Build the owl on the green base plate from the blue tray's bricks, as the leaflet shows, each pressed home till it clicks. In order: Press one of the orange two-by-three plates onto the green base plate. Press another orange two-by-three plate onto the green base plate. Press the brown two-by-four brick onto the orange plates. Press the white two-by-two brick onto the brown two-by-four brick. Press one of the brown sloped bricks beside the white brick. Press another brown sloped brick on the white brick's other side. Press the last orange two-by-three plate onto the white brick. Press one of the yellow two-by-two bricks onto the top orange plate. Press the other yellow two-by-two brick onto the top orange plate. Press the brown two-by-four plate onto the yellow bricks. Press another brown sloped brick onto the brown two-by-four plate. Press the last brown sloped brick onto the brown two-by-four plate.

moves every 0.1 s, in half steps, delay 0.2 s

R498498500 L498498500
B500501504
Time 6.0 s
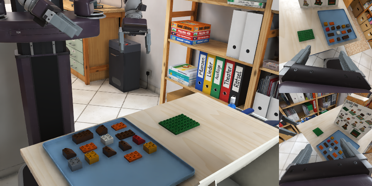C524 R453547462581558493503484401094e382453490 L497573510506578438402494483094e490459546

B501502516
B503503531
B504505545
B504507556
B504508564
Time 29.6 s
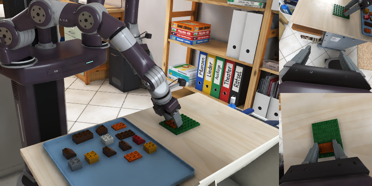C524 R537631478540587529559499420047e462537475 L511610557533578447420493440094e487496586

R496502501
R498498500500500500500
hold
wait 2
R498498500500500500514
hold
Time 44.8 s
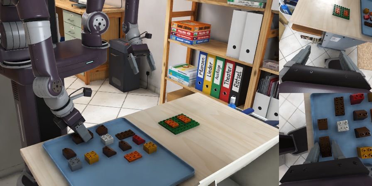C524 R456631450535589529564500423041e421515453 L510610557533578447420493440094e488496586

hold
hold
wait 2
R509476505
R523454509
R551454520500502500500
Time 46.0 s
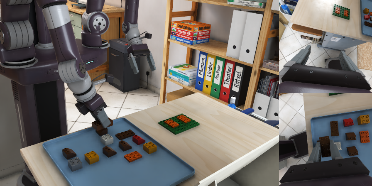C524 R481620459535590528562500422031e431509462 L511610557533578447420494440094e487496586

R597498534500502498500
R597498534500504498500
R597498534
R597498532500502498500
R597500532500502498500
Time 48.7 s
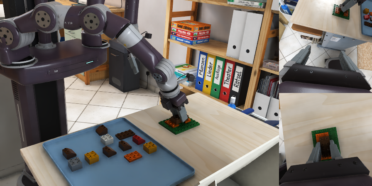C524 R543628481537589526558500419031e466539478 L510610557533578447420493440094e488496586

hold
R496516501
R496506501
hold
R496504501
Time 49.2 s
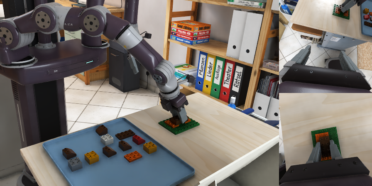C524 R543628481537589526558500419031e465539478 L510610557533578447420493440094e488496586

hold
hold
R498498500500500500500
hold
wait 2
R496498501500500500514
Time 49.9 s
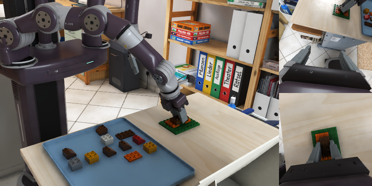C524 R543628481537589526558500419031e465539478 L511610557533578447420493440094e487496586

hold
hold
R489484493500500502500
R476464487
R453458476
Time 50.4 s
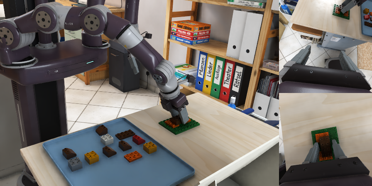C524 R542627480537589526558500419045e465537478 L511610557533578447420493440094e487496586

R427464463
R412474455500498498500
R405484452
R403490452502498500500
R403496454
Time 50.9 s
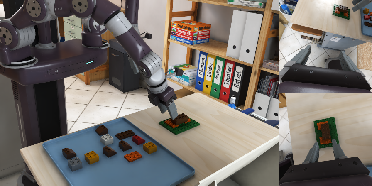C524 R523619470538589526559499419045e454520472 L511610557533578447420493440094e487496586

R403498454502496500500
R405500452
R403502452502498500500
R403504454
R410508457500498500500
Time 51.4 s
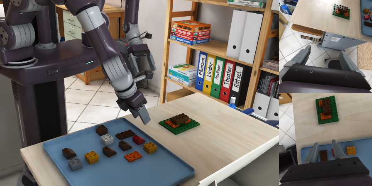C524 R500619458539588528560499420045e441513462 L511610557533578447420493440094e488496586

R419512462
R434518470
R451522478502498502500
R472518487
R489508495
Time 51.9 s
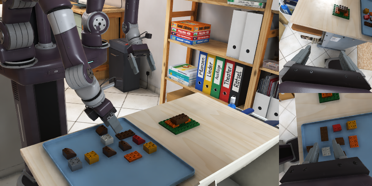C524 R479622448539587530561499421045e431513454 L510610557533578447420493440094e488496586

R496500499498500500500
hold
hold
R498510500
R498524500498500502500
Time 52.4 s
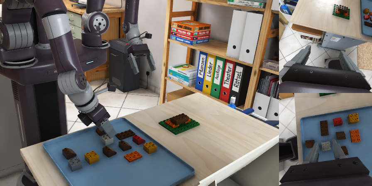C524 R477624447539587530562500421045e431514454 L511610557533578447420493440094e488496586

R498528500
R500522502
R498514502
R498508500
hold
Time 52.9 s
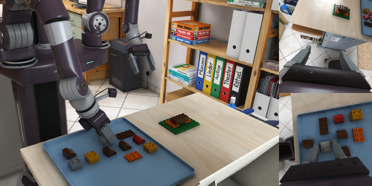C524 R477630447537588530562500421045e433518452 L511610557533578447420493440094e488496586

hold
R498498500500502500460
R498498500500502500460
R498498500500500498490
R498498500500500498490
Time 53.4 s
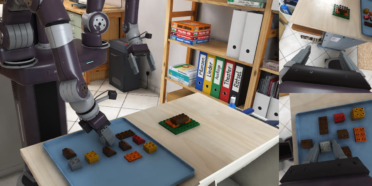C524 R477631447538588529561500421031e433519452 L511610557533578447420493440094e488496586

R498498500500500500490
hold
hold
hold
hold
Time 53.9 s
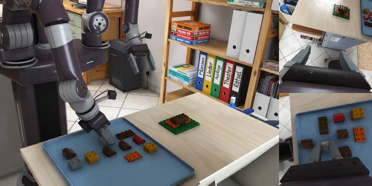C524 R477630447538588529561500421031e433519452 L511610557533578447420493440094e488496586

R509472505
R522448513
R548448528
R576460541500500500500
R591474547
R595484548502502498500
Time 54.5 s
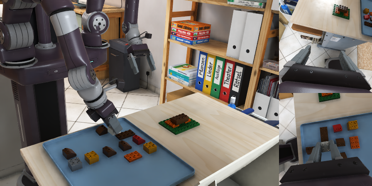C524 R490620454537588528561500421030e436512459 L510610557533578447420493440094e488496586

R597492548
R597496548500502498500
R595498550500502498500
R595498550
R595500548500502498500
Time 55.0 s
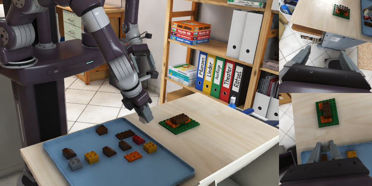C524 R514619466538588528560500420030e450517468 L511610557533578447420494440094e487496586

R591502547
R582502544501502496500
R569504538501502496500
R552508526
R532508516
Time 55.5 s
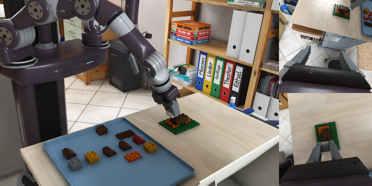C524 R538620478538588528559500419030e462529476 L511610557533578447420493440094e487496586

R515504506
R502502502
hold
hold
hold
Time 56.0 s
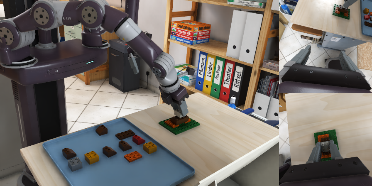C524 R543621481539588528559500419030e464533478 L511610557533578447420493440094e487496586

R498500498
R498502498
R498504500
R498506500
R498510500
R498516498
R496524499500500502500
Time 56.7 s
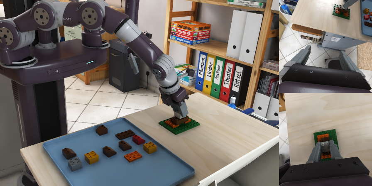C524 R543622481539588528559500419030e464534478 L511610557533578447420493440094e487496586

R496528499
R496528499
R496526499
R496516501
R496508501
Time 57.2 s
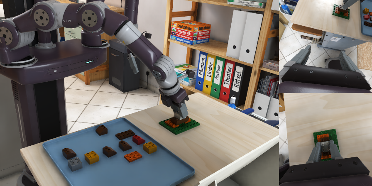C524 R543623481539587528559500419030e465536477 L510610557533578447420493440094e488496586

R496506501
hold
hold
R498498500500500500500
hold
hold
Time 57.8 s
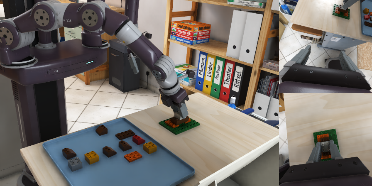C524 R543623481539588528559500419030e464535477 L511610557533578447420493440094e487496586

hold
R498498500500500500514
hold
R496500499
R489484493
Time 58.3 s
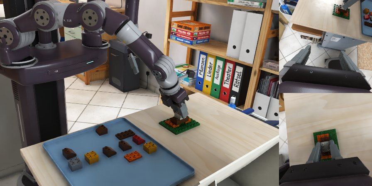C524 R543623481539588528559500419044e464535478 L511610557533578447420493440094e487496586

R476464489
R449458482
R420464476498500500496
R404474476498502502500
R398484477
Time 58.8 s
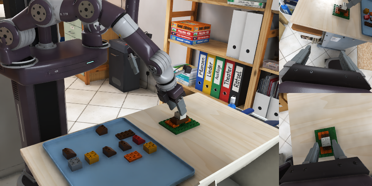C524 R535617478540588528558499419043e458523476 L511610557533578447420493440094e487496586

R396492477
R394496477
R394500477501500504500
R395502479
R395508479498500502500
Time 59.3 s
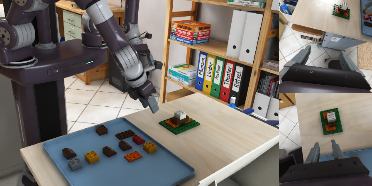C524 R508614471540588527557499418040e443509472 L511610557533578447420493440094e488496586

R397514479498500502500
R405522480
R415530483
R434534486
R456534489
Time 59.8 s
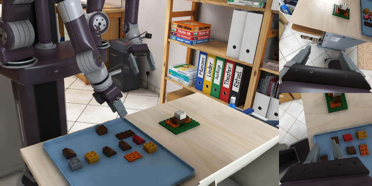C524 R481618465539588526557499418040e430507467 L510610557533578447420493440094e488496586

R475524495
R490510499
R496502501498502502500
hold
R498498500500500500500
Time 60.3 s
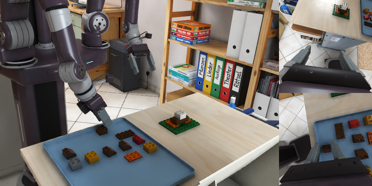C524 R473624463538589526557499418040e429510465 L511610557533578447420493440094e488496586

hold
hold
R498506500
R498516498
R498520498
R498516498
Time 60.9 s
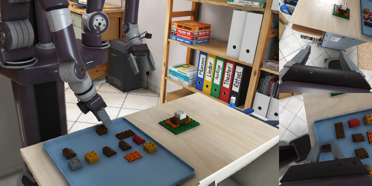C524 R473626463538589526557499418040e429511464 L510610557533578447420493440094e488496586

R498510500
R498504500
hold
R498500500
R498500500500500500460
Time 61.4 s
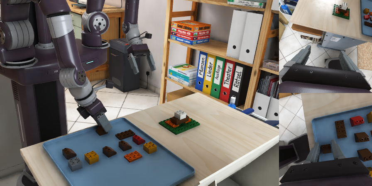C524 R473629463538589526557499418040e430513464 L511610557533578447420493440094e488496586

hold
hold
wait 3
R504472501
R515444504
R539436509
